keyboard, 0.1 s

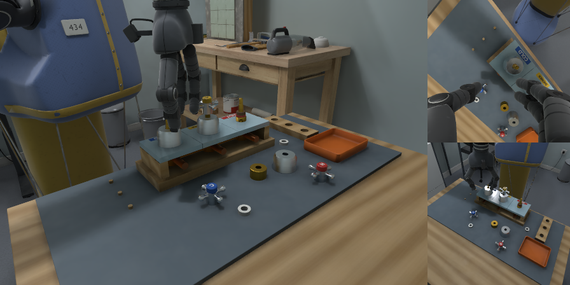R -68 180 522, 0 100 0, 16 0 99, 67, tips 0 -46 177, 15 44 178, -15 44 178. Camera 1165, -1 43 90, 100 3 0

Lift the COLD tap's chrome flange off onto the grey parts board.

> a9 w12
